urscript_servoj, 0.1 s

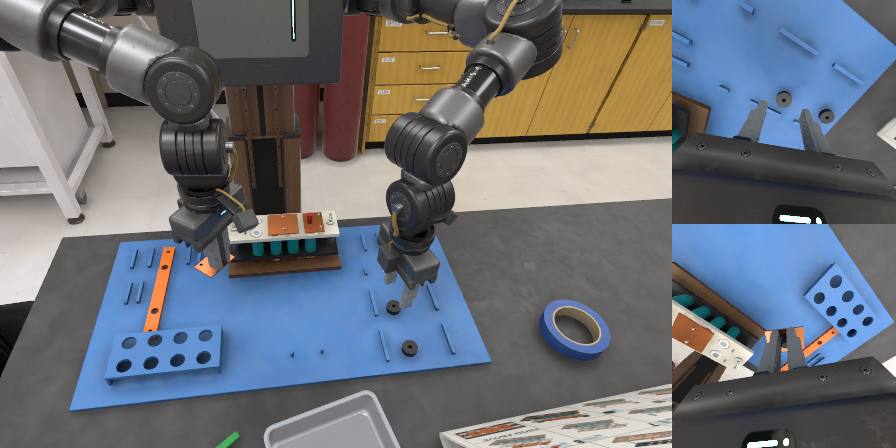R joints 105 8 -114 94 -67 12 121, 527 -79 144, 1 0 -100, 81 -58 1, 10. L joints 97 23 -120 87 -63 8 79, 570 217 72, 0 0 -100, 97 25 0, 46. Torso joints 839. Base. Camera 1005 12 662, -71 14 -69, 15 99 5
servoj([1.8251, 0.1452, -1.9866, 1.6411, -1.1773, 0.2149, 2.1121]) # right
rq_move(232) # right
servoj([1.6977, 0.3949, -2.0886, 1.5142, -1.1066, 0.1434, 1.3763]) # left
rq_move(149) # left
set_torso([0.839])
set_base([0.000, 0.000, 0.0000])

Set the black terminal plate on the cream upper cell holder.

servoj([1.8714, 0.1018, -1.9489, 1.8191, -1.1686, 0.2084, 2.0120]) # right
rq_move(254) # right
servoj([1.6974, 0.3957, -2.0884, 1.5167, -1.1057, 0.1401, 1.3780]) # left
set_base([0.000, 0.000, -0.0002])
